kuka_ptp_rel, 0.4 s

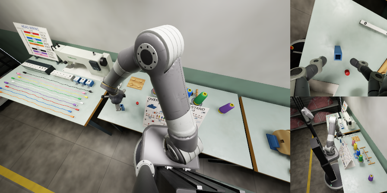R joints -36 31 23 115 -34 42 56, 351 397 846, 5 0 -100, 99 13 5, 62, tips 0 -44 176, 30 125 156, 0 42 178, -30 124 157. Torso joints 714. Base. Camera 7 163 1568, 51 4 -86, 9 -100 0

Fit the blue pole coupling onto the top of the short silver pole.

PTP_REL {A1 -1.99, A2 3.69, A3 -2.28, A4 0.02, A5 -1.25, A6 -4.32, A7 3.42}
GRIP(32.4)
SET_thumb({thumb_x 0.0, thumb_y 15.9, thumb_z 0.1})
SET_middle({middle_x 0.0, middle_y -17.4, middle_z 0.0})
